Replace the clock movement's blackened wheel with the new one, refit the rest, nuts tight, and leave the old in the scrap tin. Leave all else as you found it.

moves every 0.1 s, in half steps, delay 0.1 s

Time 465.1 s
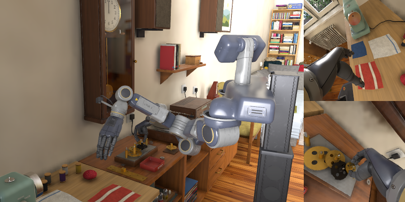C514 R486658640501600499409501542023t515528624i523566626m506566625r490540566l479539560e552640577 L456616509493599514532489594096t515512623i521394624m504394625r487393622l472396602e536601538

R501500497t500504500i500494500m500495500
Rt500504500i500494500m500495500
Rt500504500i500494500m500495500
Rt499504500i500493499m500495500
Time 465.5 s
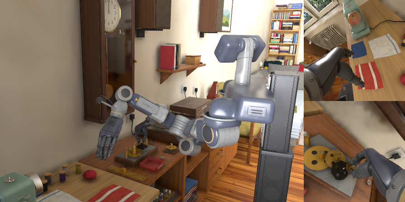C514 R486659640500600500409500542011t516533624i523559626m506560625r490540566l479539560e553641577 L456616509493599514532489594096t515512623i521394624m504394625r487393622l472396602e536601538

Rt499500500i500493499m500495500
Ri500499499m500495500
Rt501505498i500498499m500499499
Rt501511497i499498499m500499498r500501498l500500498
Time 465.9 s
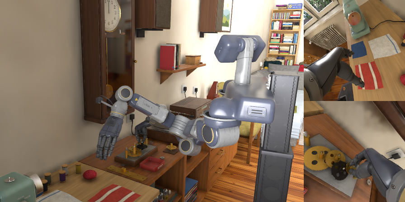C514 R486659640500600500409500542008t515532625i524555625m506556626r490540566l479539560e553641577 L456616509493599514532489594096t515512623i521394624m504394625r487393622l472396602e536601538

Rt501509498r500500497l501500497
Ri499497499
Rt500506498m500498499r500500497l501501497
Rr500500497
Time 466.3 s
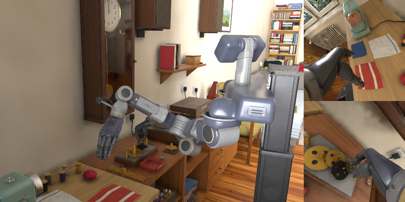C514 R486659640500600500409500542006t515535624i524555626m507557625r490540563l479539557e553641577 L456616509493599514532489594096t515512623i521394624m504394625r487393622l472396602e536601538

Rl500500498
Ri499496499r500501497l500501498
R502494499
R502476499
R502458499
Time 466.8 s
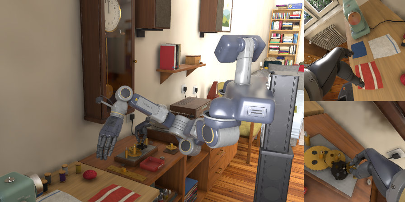C514 R486659640500600499409500542006t515535624i524555626m507557625r490541559l479541554e553641577 L456616509493599514532489594096t515512623i521394624m504394625r487393622l472396602e536601538

R502448499
R502444499e473476506
R512444507501500502500e475476509
R526446517t501507498m499497499r499501499
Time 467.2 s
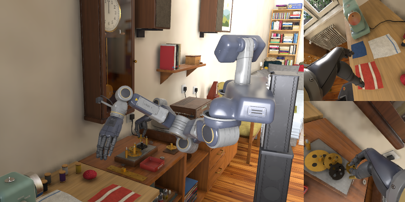C514 R486648640500600500409500542006t515535624i524555626m507557625r490541559l479541553e548637578 L456616510493599514532489594096t515512623i521394624m504394625r487393622l472396602e536601538

R553462537t501508498i499495498l500500499
R575478555499500503500m500496499r500501498
R584496564r500501498l500501498
R583514563501500502500r500501498
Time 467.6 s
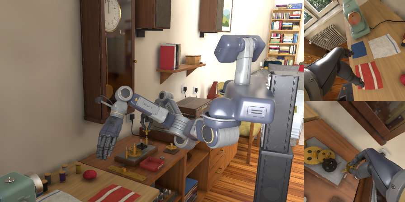C514 R497640648498600500409498542005t515536624i524554626m506557625r490542558l478541553e547635584 L456616509493599514532489594096t515512623i521394624m504394625r487393622l472396602e536601538

R573542552501500502500
R558568540499500503500
R538584525499500503500e534530489
R521586513502500503500e530528480
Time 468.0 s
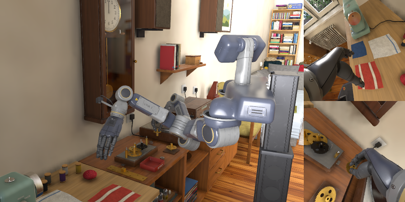C514 R514652661496600500409497542005t515535624i524554625m507557625r490543556l478542551e556640588 L456616510493599514532489594096t515512623i521394624m504394625r487393622l472396602e536601538

R509566503
R503542498
R501528497
R501520497t500506499i499497499m499497499
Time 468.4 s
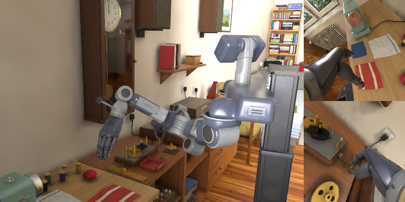C514 R515665662495600500409495542005t515535624i524554625m507557625r490543556l478542551e559644585 L456616510493599514531489594096t515512623i521394624m504394625r487393622l472396602e536601538

R502510499t500502500i500499500m500499500
Rt500499500i500501500m500501500
Rt500498500i500502500m501503500
Rt500496500i500503500m500504500
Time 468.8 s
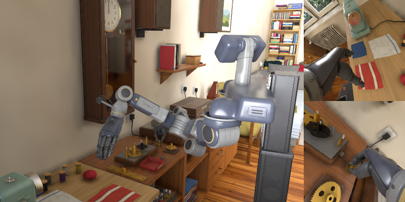C514 R515667662495600501409495542006t515535625i524555626m506557625r490543556l478542551e560644585 L456616509493599514531489594096t515512623i521394624m504394625r487393622l472396602e536601538

Rt500495500i500504500m500505500
Rt500489500i500512500m500509500r500499502l501498502
Rt499489500r500498506l500499503
Rt499489500i500511500m500505500r500498506l501498506
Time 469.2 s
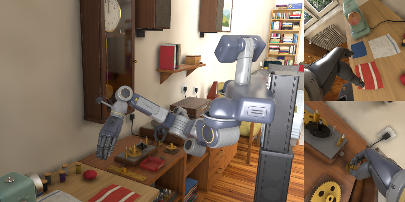C514 R515667662495600501409495542016t516530624i524560626m507563625r490542557l478541552e560644585 L456616510493599514532489594096t515512623i521394624m504394625r487393622l472396602e536601538

Rt499497500i500504500r500499503l500499505
Rt500502500i499500500r500500502l500500503
Rt500504500i500498500r500500502l500500502
R501498497
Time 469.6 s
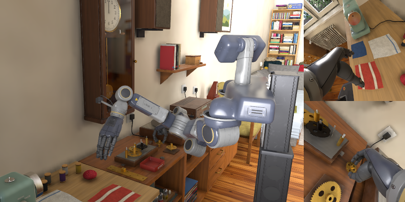C514 R515668662495600501409495542031t515522624i524569626m507567625r490541562l478540557e560644585 L456616510493599514532489594096t515512623i521394624m504394625r487393622l472396602e536601538

Rt500502500i500499500r500500502
Rr500500502l500500501
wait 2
R501476497t500501500
R499450496501500502500l501499500
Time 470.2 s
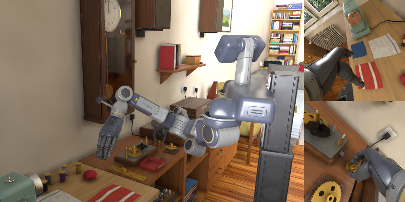C514 R515667662495600501409496542027t515525624i524568626m507568625r490540566l478540559e560644585 L456616510493599514532489594096t515512623i521394624m504394625r487393622l472396602e536601538

R497428488504500507500
R489416476507500514500
R473424453509500518500
R461442430510500515500
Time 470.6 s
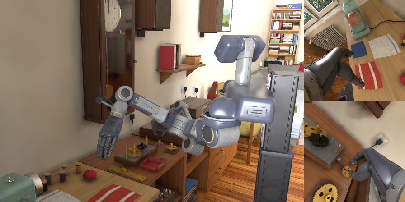C514 R514654660490599504410489542026t515526624i524568626m507568625r490540566l479539559e558643585 L456616510493599514532489594096t515512623i521394624m504394625r487393622l472396602e536601538

R452464417509500513500e514518442
R447484413508500512500e525520440
R444498412505500511500e537522444
R449504416505500511500e543522452
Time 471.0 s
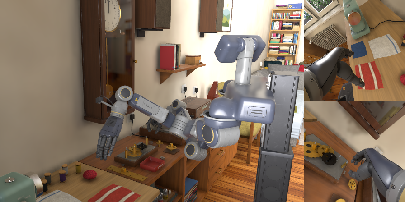C514 R501645641478597512412475541026t515526624i524568626m507568625r490540566l479539559e564648570 L456616509493599514531489594096t515512623i521394624m504394625r487393622l472396602e536601538

R459510431508500512500
R472512451508500512500
R487508473
hold
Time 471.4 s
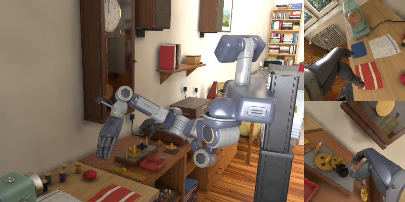C514 R493647629471594516414467539026t515526624i524568626m507568625r490540566l479539559e572651565 L456616509493599514531489594096t515512623i521394624m504394625r487393622l472396602e536601538

R500500500501500502500
hold
hold
R492512503489500483500
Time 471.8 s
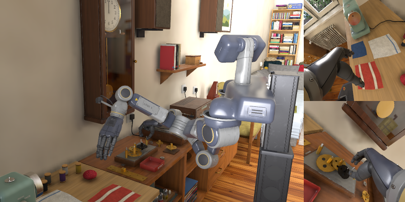C514 R492647628470594517415466539026t515526624i524568626m507568625r490540566l479539559e573652565 L456616510493599514532489594096t515512623i521394624m504394625r487393622l472396602e536601538

R482526509481500467500
R479532512479500461500
R481532508482500462500
R489530505489500476500
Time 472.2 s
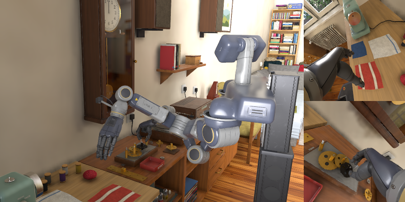C514 R489653630489599505410488542026t515526624i524568626m507568625r490540566l479539559e560646568 L456616509493599514532489594096t515512623i521394624m504394625r487393622l472396602e536601538

R497528502t500504500i500495500m500496500
R502516499500500500500t500505500i500494500m500495500
R503504498t500505500i500494500
Rt500504500i500494500m500495500
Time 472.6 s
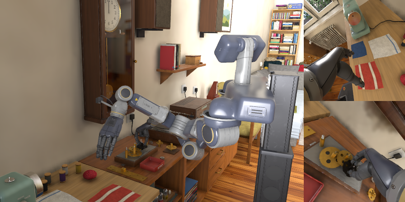C514 R488659630500600500409500542020t515529624i524564626m507565625r490540566l479539559e556643570 L456616509493599514532489594096t515512623i521394624m504394625r487393622l472396602e536601538

Rt500504500i500494500m500495500
Rt500504500i500494500m500495500
Rt500504500i500494500m500495500
Rt499500500i500496500m500495500
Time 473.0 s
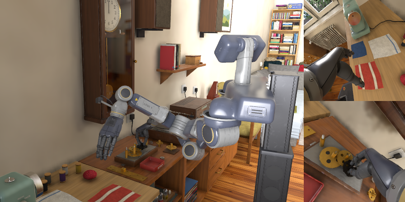C514 R488659630500600500409500542009t515533625i524557626m507558625r490540566l479539559e556643569 L456616509493599514532489594096t515512623i521394624m504394625r487393622l472396602e536601538

Rt500499500i500499499m500495500
Rt500505499i499496499m499499499
Rt501510497i499495498m499498498r500500497l500501498
Rt501509498i499496499l500500497
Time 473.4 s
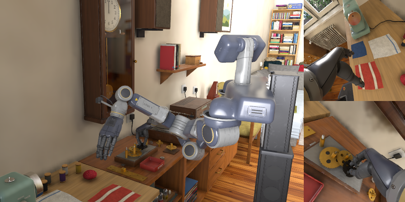C514 R488659630500600500409500542007t515533625i524555626m507556626r490540566l479539559e556643569 L456616509493599514531489594096t515512623i521394624m504394625r487393622l472396602e536601538

Rt501508498i499495499m500497499r500500497
Rr500500497l500500498
Ri499495498r500500497l501501498
Rl501501498
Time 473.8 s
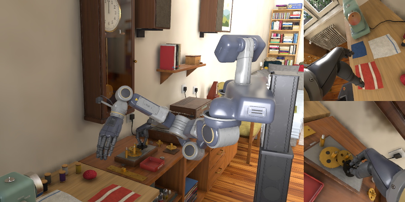C514 R488659630500600500409500542005t515535624i524554626m506556625r490540562l479539556e556643569 L456616509493599514532489594096t515512623i521394624m504394625r487393622l472396602e536601538

hold
R502494499r500501498l500501498
R502480499
R502462499
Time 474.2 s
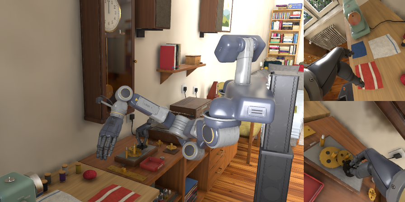C514 R488659630500600500409500542005t515535625i524554626m506556625r490540560l479540554e556643570 L456616509493599514532489594096t515512623i521394624m504394625r487393622l472396602e536601538

R502450499
R501446497
R503446493500496500500t501508497i498495498m500496498r499501499
R509448484498490501500t501509497l500500499
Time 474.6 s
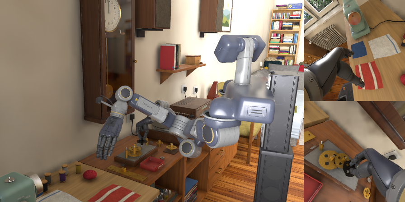C514 R488649630500600500409500542005t515535625i524554626m506556626r490541559l479541553e552640571 L456616509493599514532489594096t515512623i521394624m504394625r487393622l472396602e536601538

R522458457498486501500i498494498r500501498l500501499e494496487
R533470427501484502500r500501498l500501498e513512469
R539484411501484502500
R542494407499484503500
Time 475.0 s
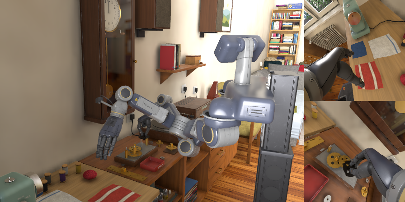C514 R492640621499600500406499533004t515535624i524554626m506556625r490542557l478542552e551640568 L456616510493599514531489594096t515512623i521394624m504394625r487393622l472396602e536601538

R543510409498484501500
R540526416498482501500
R533550430499480503500
R527568446499478503500
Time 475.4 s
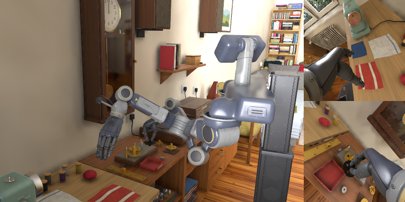C514 R500642602497600500402497521004t515535624i524554626m506556625r490543556l478542551e564648562 L456616509493599514532489594096t515512623i521394624m504394625r487393622l472396602e536601538

R517566467498482501500
R508552487498490501500
R502528496498494501500
R501508497
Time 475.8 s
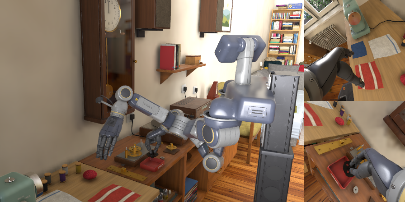C514 R504656594495600499400496509004t515535624i524554626m506556625r490543556l478542551e582654562 L456616509493599514532489594096t515512623i521394624m504394625r487393622l472396602e536601538

hold
hold
R504514495
R504530492
